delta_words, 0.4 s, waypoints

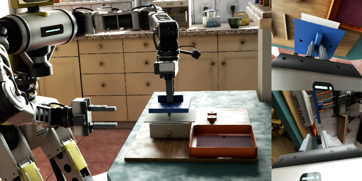R -95 386 1333, 98 0 -18, 1 -100 1, 40. L 89 347 1382, 0 100 0, -18 0 -98, 16. Base. Camera 469, -1 22 97, 100 6 0

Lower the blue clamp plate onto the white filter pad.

R right 0 L down 22 close 16 B500500500
